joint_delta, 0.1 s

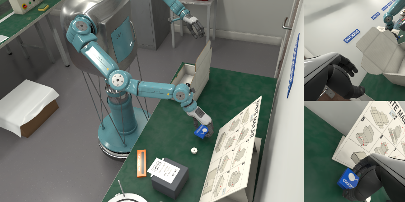R joints 58 21 -40 48 22 -56 35, 680 -305 851, 0 0 -100, 96 -28 0, 45, tips 15 15 124, 21 75 125, 4 75 125. L joints 15 70 -28 126 24 -20 37, 483 238 1001, 52 -25 -82, -68 46 -57, 39, tips 15 -20 124, 21 -74 125, 4 -73 126. Torso joints 338. Base. Camera 907 -1127 1880, -36 62 -69, 91 41 -10

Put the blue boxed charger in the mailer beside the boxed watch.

R487567493670525387538485t501515498i500489498m500494499 L500500501501500499500501t500500500i500500500m500500500 B500500500
